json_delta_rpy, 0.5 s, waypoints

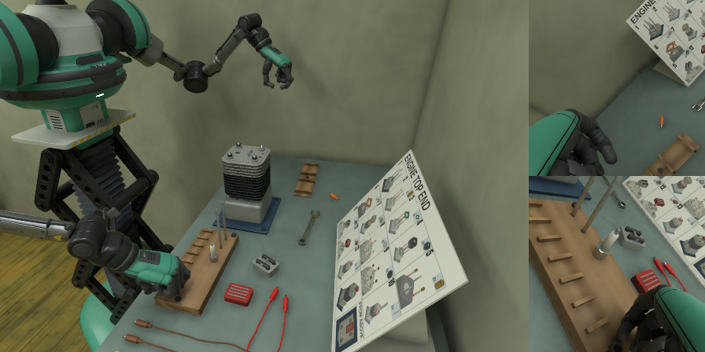R 404 -296 28, 0 0 -100, 86 51 0, 8, tips 18 31 106, 18 64 108, 7 44 74, -10 40 66, -22 39 59. L 503 304 335, 0 0 -100, -98 18 0, 10, tips 18 -29 106, 17 -64 108, 6 -43 74, -10 -40 66, -22 -39 59. Base. Camera 747 -676 582, -25 83 -49, 96 28 -1

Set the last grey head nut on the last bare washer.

{"right": {"position": {"x": 0.0, "y": -0.2, "z": 0.2}, "grip": 0.00, "thumb": {"thumb_x": 0.0, "thumb_y": 4.0, "thumb_z": 1.0}, "index": {"index_x": 1.7, "index_y": -8.4, "index_z": 0.1}, "middle": {"middle_x": 0.0, "middle_y": 0.0, "middle_z": 0.1}, "ring": {"ring_x": -0.1, "ring_y": -0.2, "ring_z": -0.3}, "little": {"little_x": 0.4, "little_y": 0.1, "little_z": -0.5}}, "left": {"position": {"x": 0.0, "y": 0.3, "z": -0.2}, "thumb": {"thumb_x": 0.0, "thumb_y": 0.6, "thumb_z": 0.0}, "index": {"index_x": -0.2, "index_y": 0.2, "index_z": -0.1}, "middle": {"middle_x": 0.0, "middle_y": -0.1, "middle_z": 0.2}, "ring": {"ring_x": 0.0, "ring_y": 0.0, "ring_z": 0.1}, "little": {"little_x": 0.3, "little_y": 0.0, "little_z": 0.1}}, "base": {"forward": 0.0, "left": 0.1, "turn_left": 0.0}}
